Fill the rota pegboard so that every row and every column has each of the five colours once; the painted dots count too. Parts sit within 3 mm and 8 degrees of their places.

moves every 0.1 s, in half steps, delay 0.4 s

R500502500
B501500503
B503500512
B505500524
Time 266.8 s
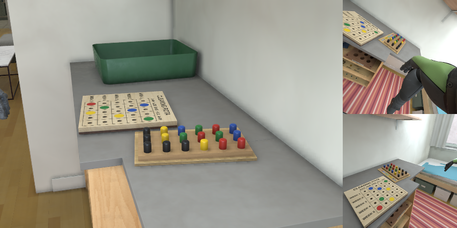C521 R385580466500600500599500513096t515488623i521606624m504606625r487607622e295561451

B508500537
R503504503 B510500547
B513501558
B514501566
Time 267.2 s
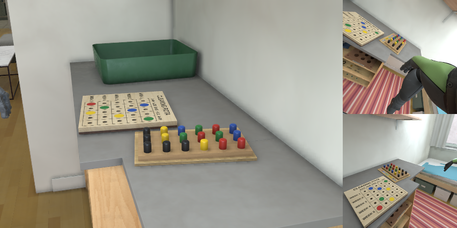C521 R387580469500600500599500516096t515488623i521606624m504606625r487607622e298561451

B516501573
B517501577
R499502502 B518501581
B518501582
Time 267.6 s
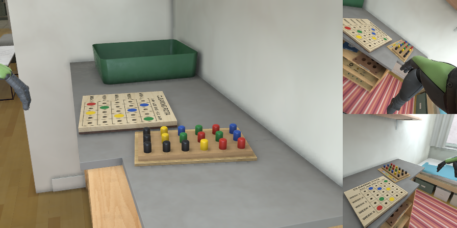C521 R395580485500600500595500531096t515488623i521606624m504606625r487607622e309561453

B518501582
B518501580
B517501576
B515501570
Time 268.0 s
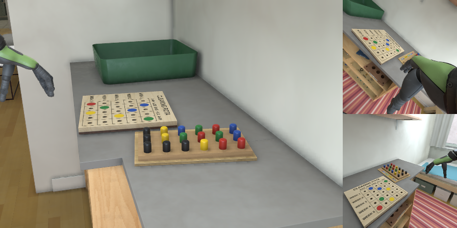C521 R401580508500600500586500552096t515488623i521606624m504606625r487607622e325561458

B513501562
B512501553
R499502498 B510501542
B507501530
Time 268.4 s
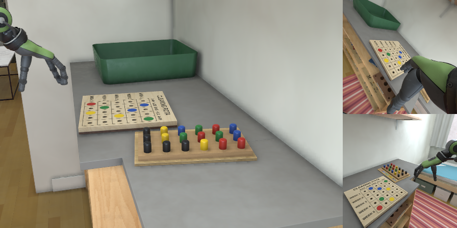C521 R403580532500600500572500569096t515488623i521606624m504606625r487607622e339561466

B504500517
hold
R498502496
hold
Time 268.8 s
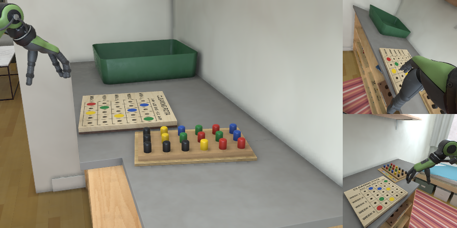C521 R401580547500600500562500578096t515488623i521606624m504606625r487607622e347561473

hold
hold
E496499
E478496
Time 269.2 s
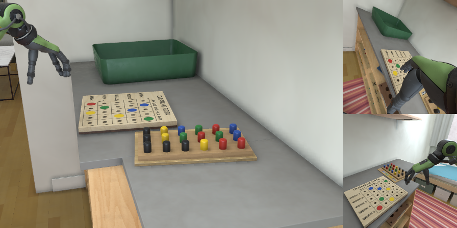C521 R401580547500600500562500579096t515488623i521606624m504606625r487607622e348561473

E448490
E413483
E382476
E363473
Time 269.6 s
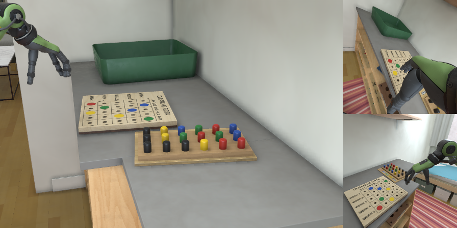C521 R401580547500600500562500578096t515488623i521606624m504606625r487607622e347561473

E358472
E370474
E396479
E432486
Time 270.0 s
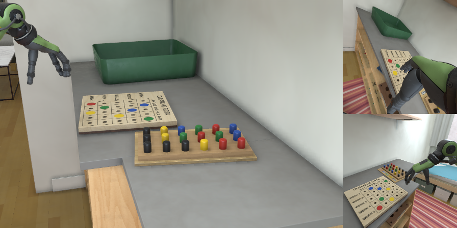C521 R401580547500600500562500578096t515488623i521606624m504606625r487607622e347561473

hold
hold
hold
hold
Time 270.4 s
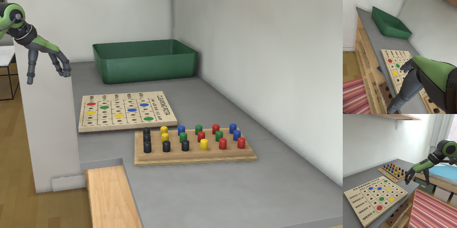C521 R401580547500600500562500578096t515488623i521606624m504606625r487607622e347561473

hold
hold
hold
hold
Ri501500500m501500500r500484501
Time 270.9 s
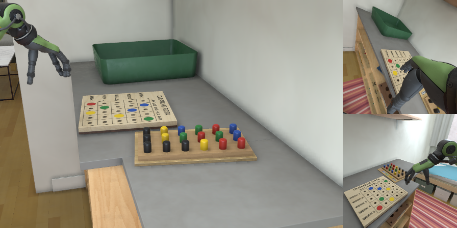C521 R401580547500600500562500578096t515488623i521606624m504606625r487607622e347561473

Ri502500500r500456492
Ri502500500m502500500r502438465
Rr503453448
Rr502479458
hold
Rr500499493
Rt500502501i501496501m500498500r500500496
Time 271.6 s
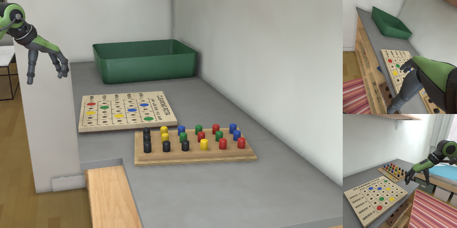C521 R401580547500600500562500578096t515488623i523605624m506606625r488549601e347561473

R508502499500504500500t500511501i500486501m500489500
R521500497500508500500t500511501i500486501m500488500
R539498493502516498500t500513501i500489500m500488500
R558496491502522498500t500512500i500489500m500488500
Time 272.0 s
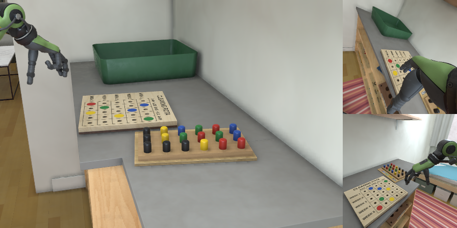C521 R401580547500600500562500578096t515488623i523605624m506606625r490539568e347561473

R578496488503528496500t500512500i500489500m500488500
R593494486503534496500t500511500i500489500m500488500
R599492485503538496500t500511500i500489500m500488500
R601492485503540496500t500510500i500493500m500488500
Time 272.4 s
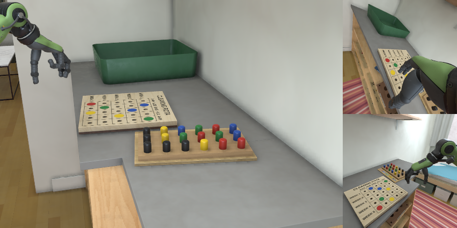C521 R406579546501600501568499573075t515501625i523589626m506593625r490540567e357562470

R601492485503540494500t500509500i500494500m500495500
R601492485503538494500t500503500i500496500m500495500
R603492485501538494500t500503500
R605492486501538494500t500502499i500498499r500500499
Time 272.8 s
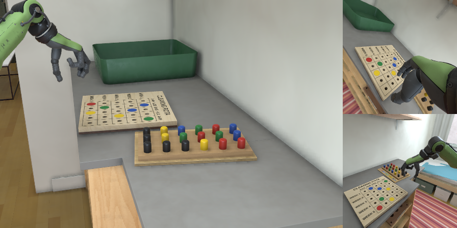C521 R425577543503600502584496554045t515516625i523575626m506577625r490540567e379559466

R609490484501538494500t500501500
R609490484501536494500t500502500
R609490484501534494500t500501500i500501500
R611490484501530492500i500501501
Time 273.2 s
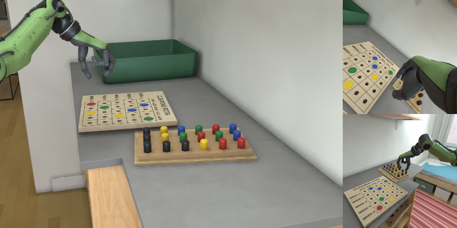C521 R446576540507600502595493529034t515522625i523570626m506570625r490540567e396554467

R611490484501526492500
R611490482499522494500
R611490484499516494500
R611490484499512494500
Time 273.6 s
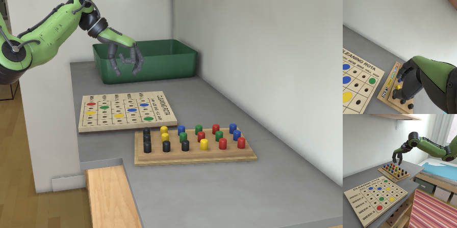C521 R469573537510599500599490504031t515524624i523570625m506570625r490540566e409549472

R609492484499508494500
R611490482499506494500
R611490484499502492500
R609492484499498492500
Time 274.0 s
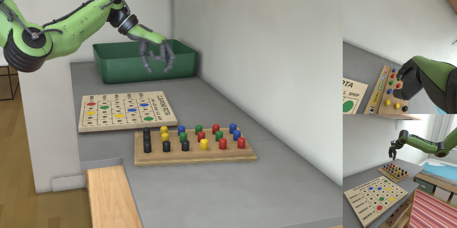C521 R493571533514599498598486490031t515524624i523570626m506570625r490540566e419543479

R605492486499494494500
R599492485499494494500
R584494487499492494500
R568496491499492494500
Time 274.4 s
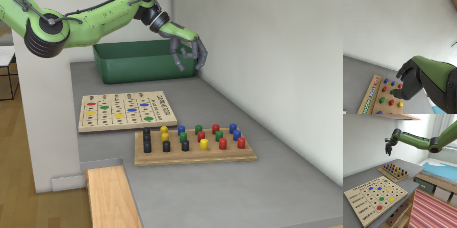C521 R519568529518598497597481487031t515524624i523570626m506570625r490540566e428536488

R549498494499492496500
R533498498
R516500500500496498500
R506502501
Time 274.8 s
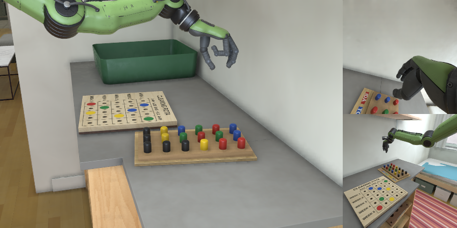C521 R535567527521598498597479490031t515524624i523570626m506570625r490540566e435526497

hold
hold
hold
hold
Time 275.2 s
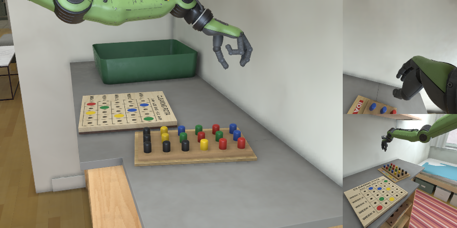C521 R541566526522597499597478493031t515524624i523570626m506570625r490540566e438522500

hold
R501504504
hold
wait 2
R500504502
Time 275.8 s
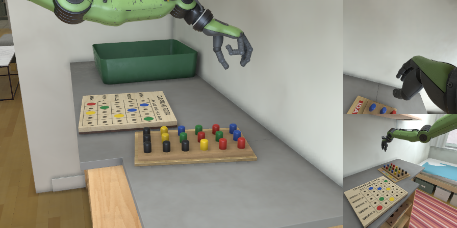C521 R541566526523597499597477494031t515524624i523570626m506570625r490540566e438522500

R500512502e502508500
R500526502e502520500
R502538502e502532502
R502550502e502538502
R502556502e501540504
